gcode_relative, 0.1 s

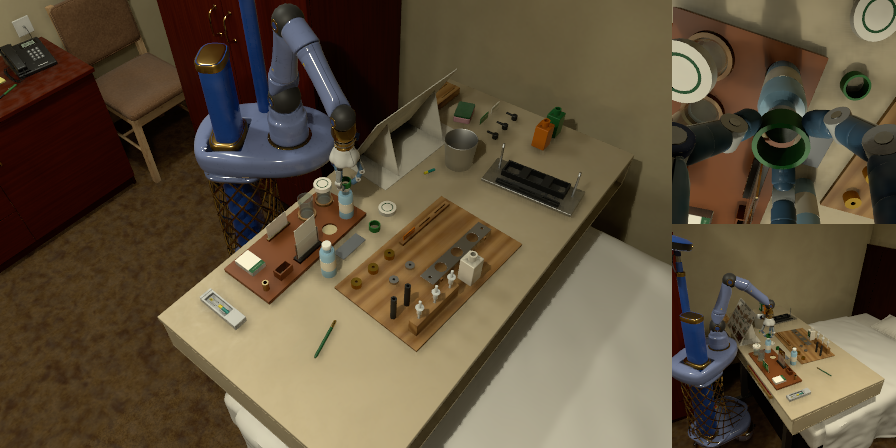R 295 -288 1035, -1 1 -100, 68 -73 -1, 33, tips 0 -26 146, 20 11 146, -22 12 146. Base. Camera 484 -1623 2332, -11 66 -74, 99 11 -5

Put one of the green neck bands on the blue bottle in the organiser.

G91 G1 X0.0 Y0.0 Z-2.2 A0.0 B0.0 C0.0 S18.2
M100 (index) 1.0 -0.6 0.3
M100 (middle) 0.2 1.3 0.2
